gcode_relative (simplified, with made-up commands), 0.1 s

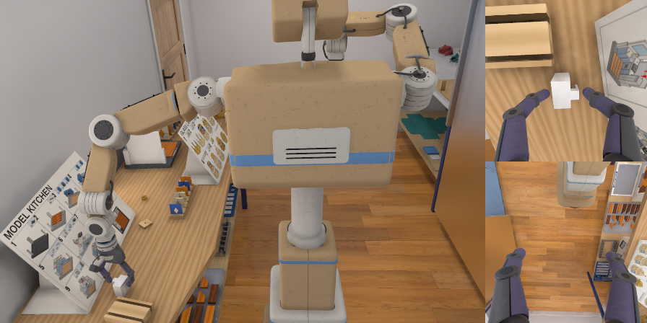R 392 -119 398, 0 0 -100, 0 100 0, 126, tips 0 -74 146, 0 74 147. L -148 602 45, 0 0 -100, 20 98 0, 53, tips 0 35 146, 0 -35 147. Base. Camera -1014 73 959, 87 10 -49, 8 -99 -7

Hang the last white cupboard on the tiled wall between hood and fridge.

T2 G91 G1 X0.0 Y0.0 Z0.0 A0.0 B0.0 C0.0 S39.4
T2 M100 (thumb) 0.0 -6.1 0.0
T2 M100 (index) 0.0 6.1 0.0
